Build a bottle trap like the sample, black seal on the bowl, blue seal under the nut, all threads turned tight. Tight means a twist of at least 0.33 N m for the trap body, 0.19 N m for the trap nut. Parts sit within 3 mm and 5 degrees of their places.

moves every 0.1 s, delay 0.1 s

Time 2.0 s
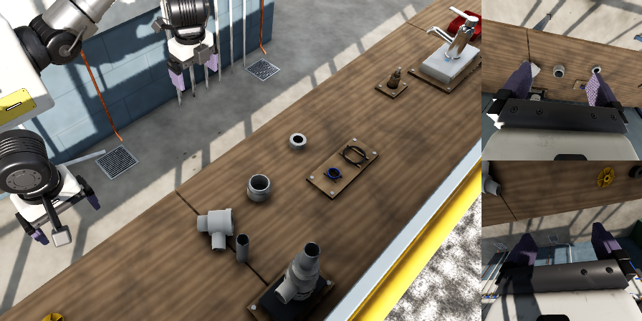C553 R419653330500600500427500431094e343616300 L473647426500600500573500569094e448598504

hold
B500501495
B500505481
B500510464
B500513450
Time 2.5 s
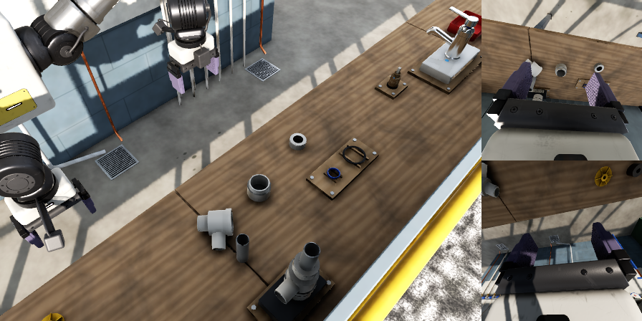C553 R416653328500600500425500434094e341616300 L474647421500600500575500566094e450598501

B499516440
B498517437
B498516440
B497513449
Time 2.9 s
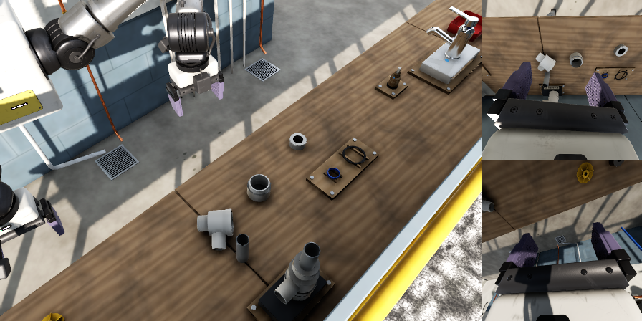C553 R403653318500600500414500449094e325616304 L476647400500600500586500551094e466598484

B497509462
B499505479
hold
hold
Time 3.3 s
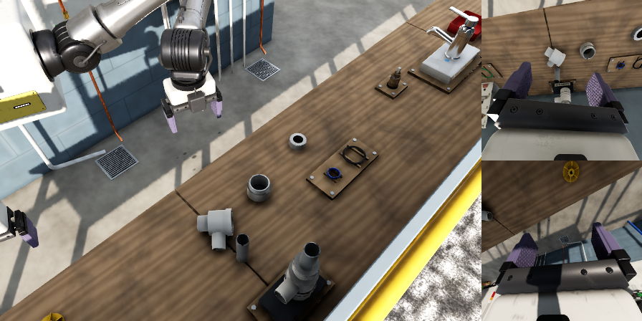C553 R394653315500600500409500458094e313616310 L475647389500600500591500542094e476598471

hold
hold
hold
hold
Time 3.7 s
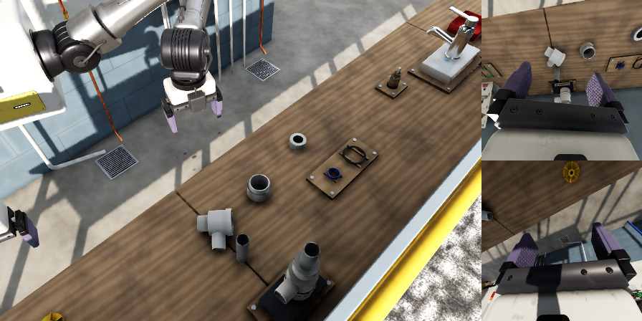C553 R394653315500600500410500457094e313616310 L475647389500600500590500543094e475598471

R500505500e500505500 L500505500e500505500
R500513500e500513500 L500513500e500513500
R500521500e500520500 L500521500e500520500
R500525500e500523499 L500525500e501523500
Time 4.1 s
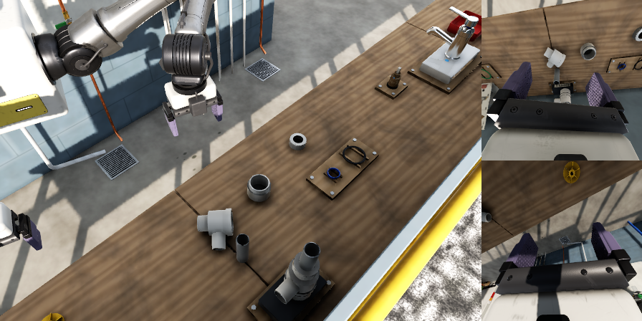C553 R394657315500600500410500457094e313619310 L475651389500600500590500543094e475601471

R500524500e500523499 L500524500e501522500
R500521500e500521500 L500521500e500520500
R500520500e500520500 L500520500e500520500
R500516500e500518501 L500516500e499518500
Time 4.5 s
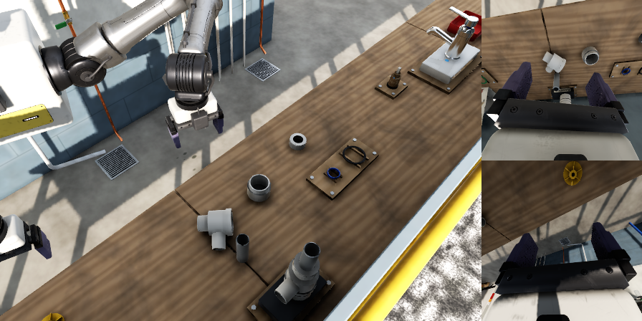C553 R394668315500600500410500457094e313629309 L475661389500600500590500543094e476610471

R500509500e500512501 L500509500e499513500
hold
hold
R500500500 L500500500
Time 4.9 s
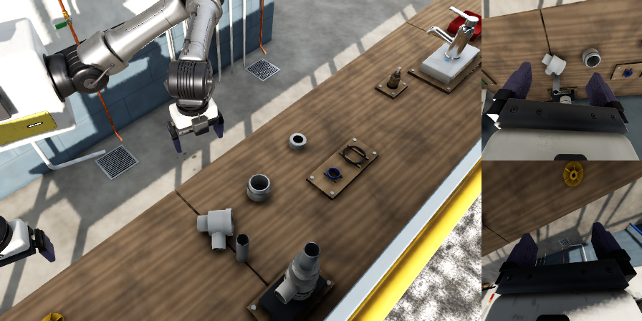C553 R394671315500600500410500457094e313634310 L475664389500600500590500543094e475616471

hold
hold
L504502501499497502500
L510504502498492504500
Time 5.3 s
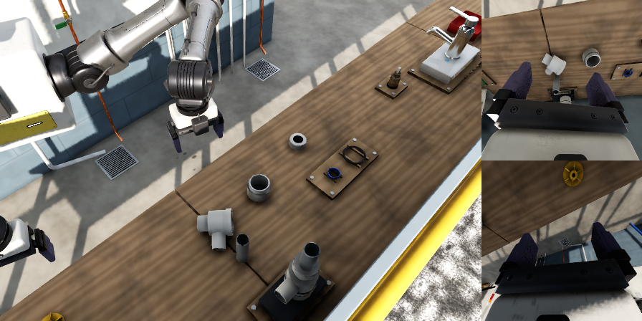C553 R394671315500600500410500457094e313634310 L475665389500600500590500543094e476616471

L519508505495485507500
L529511508492478511492
L532512509491475513500
L529511508492477512500
